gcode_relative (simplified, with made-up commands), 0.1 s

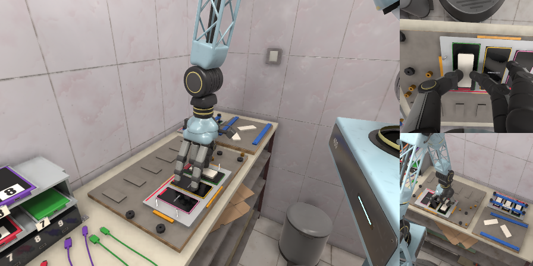R 504 -109 59, 0 0 -100, 17 98 0, 13, tips 0 -19 176, 30 96 176, 0 17 178, -30 96 176. Camera 309 418 447, 33 -84 -43, -93 -37 1

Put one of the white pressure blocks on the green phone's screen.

G91 G1 X0.0 Y0.0 Z0.0 A0.0 B0.0 C0.0 S17.0
M100 (thumb) 0.0 -4.0 0.0
M100 (index) 0.0 7.0 -5.4
M100 (middle) 0.0 5.0 1.0
M100 (ring) 0.0 4.7 -4.4
